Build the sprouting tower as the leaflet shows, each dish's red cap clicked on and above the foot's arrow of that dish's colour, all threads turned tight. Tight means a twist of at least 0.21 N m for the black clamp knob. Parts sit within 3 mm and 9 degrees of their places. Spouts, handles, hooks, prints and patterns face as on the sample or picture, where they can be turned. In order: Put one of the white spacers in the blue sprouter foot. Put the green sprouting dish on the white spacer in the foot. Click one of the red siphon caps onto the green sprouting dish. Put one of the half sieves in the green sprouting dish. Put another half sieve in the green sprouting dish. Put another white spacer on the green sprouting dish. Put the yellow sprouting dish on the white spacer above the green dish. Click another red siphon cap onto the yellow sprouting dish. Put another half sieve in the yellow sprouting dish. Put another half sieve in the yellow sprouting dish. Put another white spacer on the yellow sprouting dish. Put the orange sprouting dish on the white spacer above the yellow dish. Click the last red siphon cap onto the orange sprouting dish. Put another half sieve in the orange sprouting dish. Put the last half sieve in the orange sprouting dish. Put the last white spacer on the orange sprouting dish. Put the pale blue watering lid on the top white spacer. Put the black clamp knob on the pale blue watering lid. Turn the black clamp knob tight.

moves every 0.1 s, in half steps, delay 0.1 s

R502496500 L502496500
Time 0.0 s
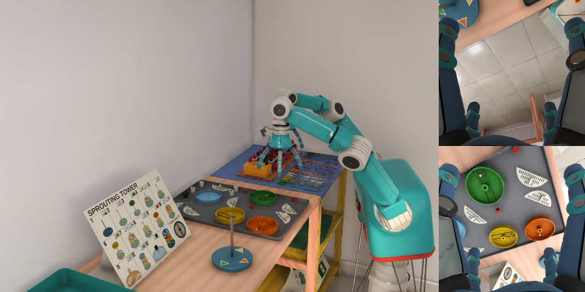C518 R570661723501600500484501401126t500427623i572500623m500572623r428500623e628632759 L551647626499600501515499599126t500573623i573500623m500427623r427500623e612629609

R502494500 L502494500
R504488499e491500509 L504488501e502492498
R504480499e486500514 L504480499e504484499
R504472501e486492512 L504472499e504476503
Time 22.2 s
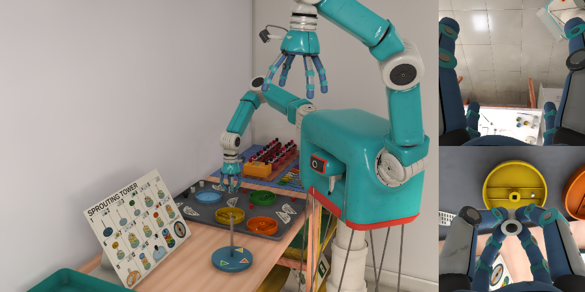C518 R509697690500600500511500401016t500485623i514500623m500514623r486500622e545600739 L541552503490599497473500596126t500573623i573500623m500427623r427500623e604542514

R497466396
R499466399
R499466399
R499466397r514499493
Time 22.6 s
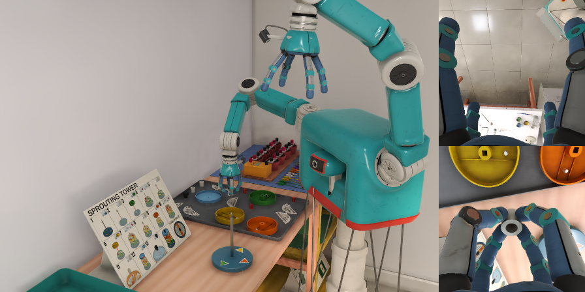C518 R509690668501600500511500401016t500485623i514500623m500514623r486500622e532600729 L541552503490599497473500596126t500573623i573500623m500427623r427500623e604542515

R499466399e444490425
R499466399e449486420
R499466397e454488414
R499466399e461490411
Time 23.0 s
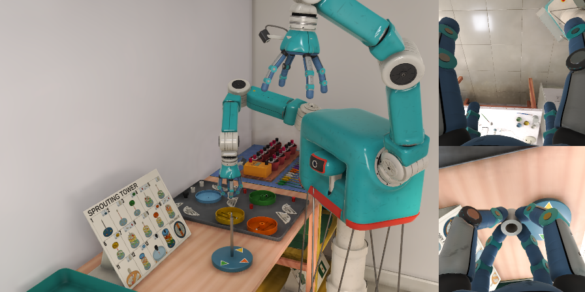C518 R508683645501600500511500401016t500485623i514500623m500514623r486500623e519598713 L541552503490599497473500596126t500573623i573500623m500427623r427500623e604541514

R499464399
R499466399498500500500
R499466397
R498470403
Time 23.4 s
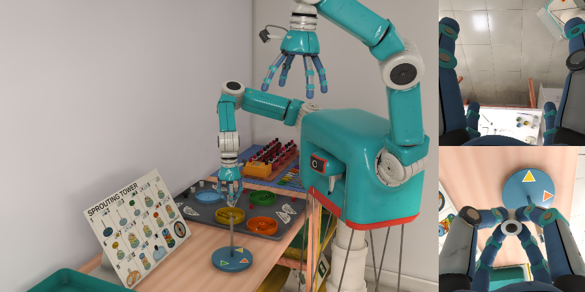C518 R507676623502600499510499401016t500485623i514500623m500514623r486500623e512596693 L541552503490599497473500596126t500573623i573500623m500427623r427500623e604541514

R500482419e491496422
R500496443
R500510472
R501520492
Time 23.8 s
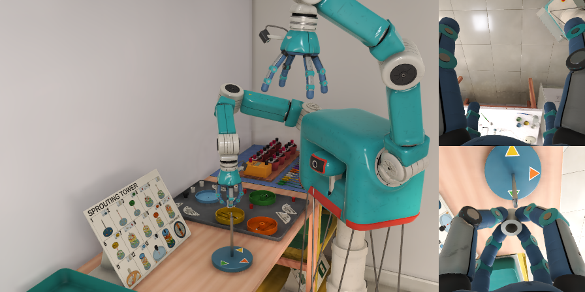C518 R507673607502600499511499401016t500485623i514500623m500514623r486500623e509596677 L541552503490599497473500596126t500573623i573500623m500427623r427500623e604542514

R502514502
R502504502
hold
hold
hold
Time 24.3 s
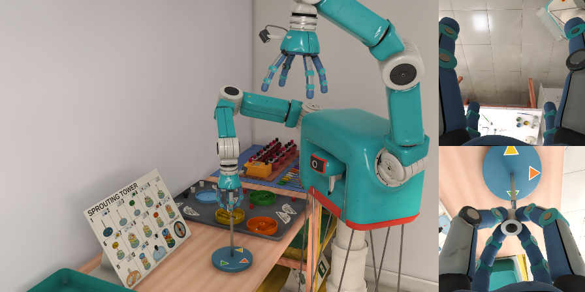C518 R507676607502600499510499401016t500485623i514500623m500514623r486500623e509598676 L541552503490599497473500596126t500573623i573500623m500427623r427500623e604542514

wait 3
R502496502
hold
hold
Ri484499491r514499493
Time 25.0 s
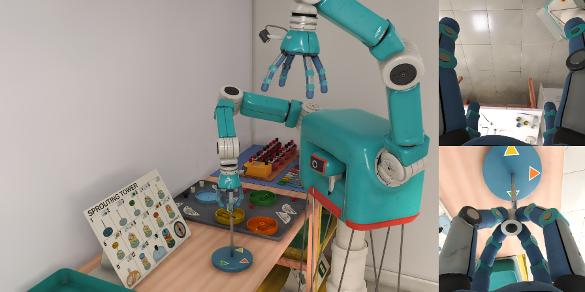C518 R507676607502600499510499401016t500485623i514500623m500514623r486500623e509598676 L541552503490599497473500596126t500573623i573500623m500427623r427500623e604542514

R504500499502500500500i484499491r514499493
R508508499i484499491r514499493
R510514499502500500500i484499491r514499493
R508516501i484499491r514499493
R504516501i484499491r514499493
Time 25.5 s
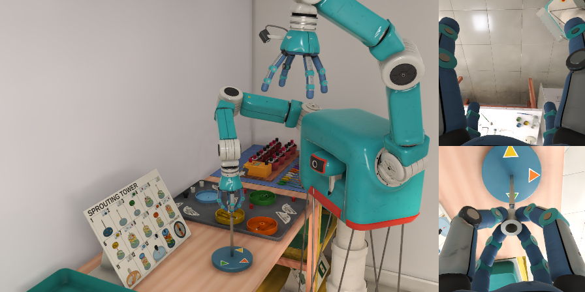C518 R508678607502600500510500401016t500485623i514500623m500514623r486500623e508598675 L541552503490599497473500596126t500573623i573500623m500427623r427500623e604542514

R500518500i484499491r514499493
R500518500i484499491r514499493
R502518500i484499491r514499493
R502516500i484499491r514498493
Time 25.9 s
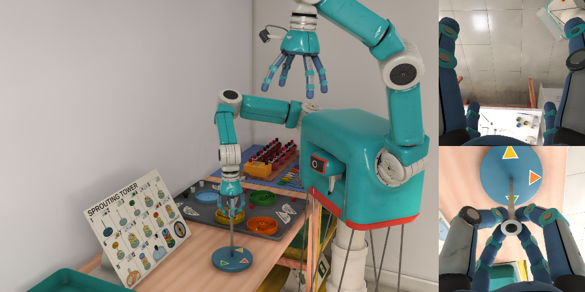C518 R508683607502600500510500401016t500485623i514500623m500514623r486500623e508601674 L541552503490599497473500596126t500573623i573500623m500427623r427500623e604542514

R502514502i484498491r514498493
R502510500i484498491r514498493
Ri484498491r514498493
Ri484498491r514498493
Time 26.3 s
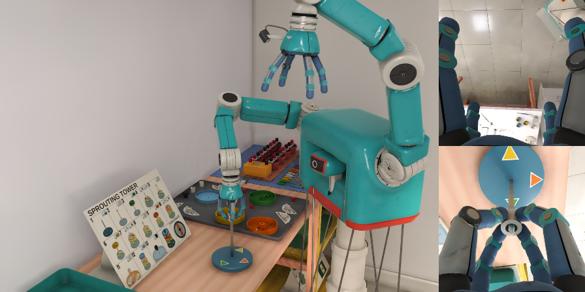C518 R508686607502600500511500401016t500485623i514500623m500514623r486500623e507603673 L541552503490599497473500596126t500573623i573500623m500427623r427500623e604542514

Ri484498491r514498493
Ri484498491r514498493
R500498502498500498500t500508496i488498493m500488493r511498495
R500500502495500493500t500506497i490498495m500490495r509498496
R500504502490500488500i492498496m500492496r507498497
R500508502485500482500t500504497i493498496m500493496r506498497
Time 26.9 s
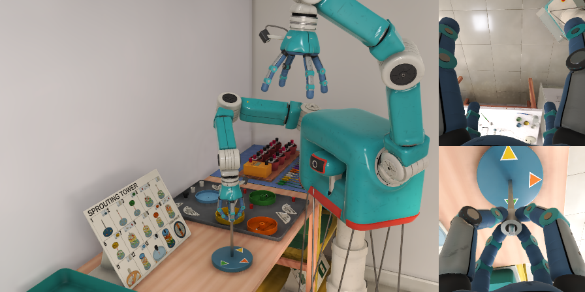C518 R508687607504600499510498401016t500485623i514500623m500514623r485500623e507604675 L541552503490599497473500596126t500573623i573500623m500427623r427500623e604542514

R497512504479500475500t500504498i493498497m500494497r505498498
R497514504478500472500i494498497r505498498e500536540
R500514502478500472500t500503499i494498498m500495498r504499499
R498516502478500472500i494498497r504499499
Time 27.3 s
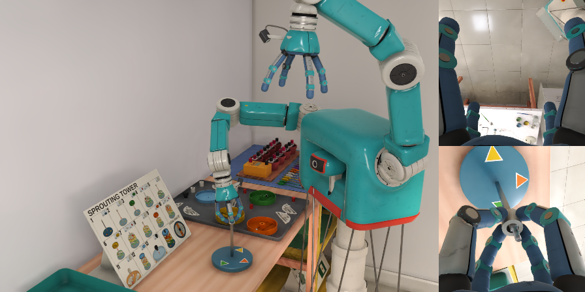C518 R508689607521597485509483402017t500485622i515500623m500514623r485500623e507611682 L541552503490599497473500596126t500573623i573500623m500427623r427500623e604542514

R498516502476500472500i494498497r504499499
R497516504476500474500i494499497r504499498
R499520504479500477500i493499497r504499498
R500528502487500482500i493499497r503499498
